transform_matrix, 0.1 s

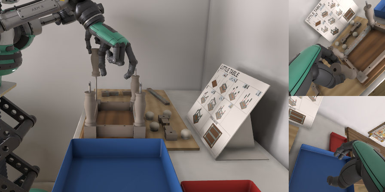R 535 -437 307, 0 -1 -100, 94 -35 0, 54, tips 15 12 125, 24 81 125, 6 81 126, -10 40 66, -21 39 60. L 447 32 305, -5 1 -100, -96 27 5, 25, tips 17 -26 125, 20 -65 125, 4 -65 125, -10 -40 66, -22 -39 60. Base. Camera 533 -1205 459, 11 96 -27, 99 -10 4
right matrix: 0.346 0.938 -0.003 0.535 0.938 -0.346 -0.006 -0.437 -0.007 0.000 -1.000 0.307; gripper: 0.054; thumb: 0.015 0.012 0.125; index: 0.024 0.081 0.125; middle: 0.006 0.081 0.126; ring: -0.010 0.040 0.066; little: -0.021 0.039 0.060
left matrix: -0.272 -0.961 -0.046 0.447 -0.962 0.271 0.013 0.032 0.000 0.047 -0.999 0.305; gripper: 0.025; thumb: 0.017 -0.026 0.125; index: 0.020 -0.065 0.125; middle: 0.004 -0.065 0.125; ring: -0.010 -0.040 0.066; little: -0.022 -0.039 0.060
base: 0.000 0.000 0.000

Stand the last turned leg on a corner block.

right middle: 0.005 0.081 0.125
left matrix: -0.268 -0.962 -0.049 0.448 -0.963 0.268 0.013 0.031 0.000 0.051 -0.999 0.263; gripper: 0.010; thumb: 0.016 -0.045 0.120; index: 0.020 -0.058 0.124; middle: 0.004 -0.057 0.122; little: -0.021 -0.039 0.060
